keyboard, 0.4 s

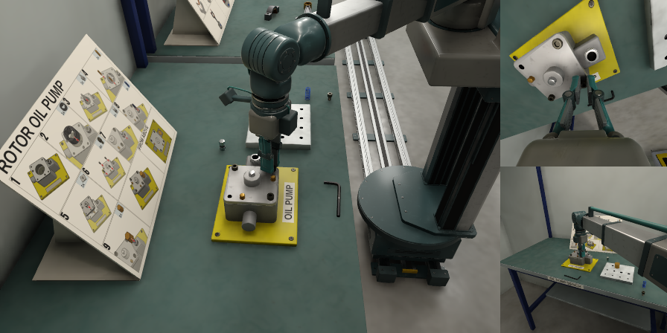R 21 530 600, 0 100 0, 52 0 85, 11. Base. Camera 1477, -2 67 74, 100 3 0

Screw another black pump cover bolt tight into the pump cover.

> d4 w2 e44 x11
